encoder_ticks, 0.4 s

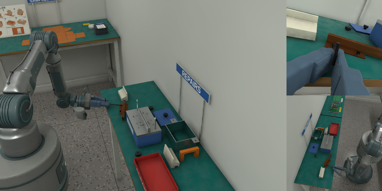R joints -78 67 108 -98 78 -5, 374 438 24, 98 -6 -19, -6 -100 0, 3. Torso joints 195. Base. Camera 438 -901 898, 9 84 -53, 99 -13 -3
1166,2811,3275,934,2939,1993,3,195,0,0,2048

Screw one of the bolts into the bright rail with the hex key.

1161,2842,3256,927,2995,2005,0,195,0,0,2048
